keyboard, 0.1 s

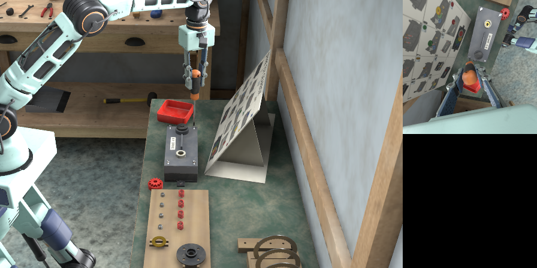R 1 806 1501, -1 100 0, -87 -1 -49, 32. Base. Camera 1051, 1 56 83, 100 -3 0

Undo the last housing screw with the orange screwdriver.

> d1 f1 e12 x32
